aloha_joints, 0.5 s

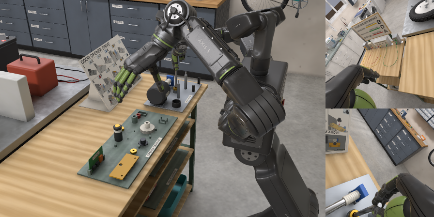R joints 108 68 -111 96 57 -85 90, 506 -485 161, -2 -5 -100, 50 -87 3, 1, tips 15 39 125, 23 54 125, 6 56 126, -10 43 56, -22 42 51. L joints 28 130 19 104 111 -102 54, 272 416 508, 0 1 -100, -77 -64 0, 96, tips 15 12 123, 21 -106 124, 4 -106 125, -13 -107 122, -28 -104 102. Torso joints 448. Base. Camera -101 1146 939, 33 -79 -51, -92 -38 -1
[0.489, 2.261, 0.339, 1.813, 1.931, -1.782, 0.934, 1.00, 0.015, 0.012, 0.123, 0.021, -0.106, 0.124, 0.004, -0.106, 0.125, -0.013, -0.107, 0.122, -0.028, -0.104, 0.102, 1.878, 1.179, -1.946, 1.673, 0.993, -1.489, 1.570, 0.01, 0.015, 0.039, 0.125, 0.023, 0.054, 0.125, 0.006, 0.056, 0.126, -0.010, 0.043, 0.056, -0.022, 0.042, 0.051, 0.448, 0.000, 0.000, 0.000]

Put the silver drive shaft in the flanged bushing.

[0.489, 2.260, 0.338, 1.813, 1.931, -1.782, 0.934, 1.00, 0.015, 0.012, 0.123, 0.021, -0.106, 0.124, 0.004, -0.106, 0.125, -0.013, -0.107, 0.122, -0.028, -0.104, 0.102, 1.856, 1.179, -1.949, 1.675, 0.981, -1.472, 1.588, 0.00, 0.015, 0.056, 0.118, 0.022, 0.046, 0.122, 0.005, 0.045, 0.119, -0.010, 0.043, 0.056, -0.021, 0.041, 0.052, 0.448, 0.000, 0.000, 0.000]
